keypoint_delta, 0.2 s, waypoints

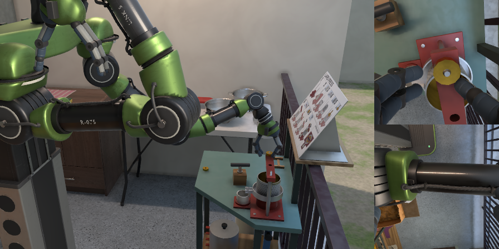R -247 192 753, 0 100 0, 98 0 -20, 126, tips 0 -75 146, 12 74 147, -12 74 147. L 331 740 1378, 1 100 0, 91 -1 -42, 36, tips 0 29 146, 12 -24 147, -12 -23 147. Base. Camera 1762, 0 40 92, 100 1 0

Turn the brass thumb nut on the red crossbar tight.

R498500498500500500500500500 L531500498494501506502499502t500495500i500500500m500499500 B500499500
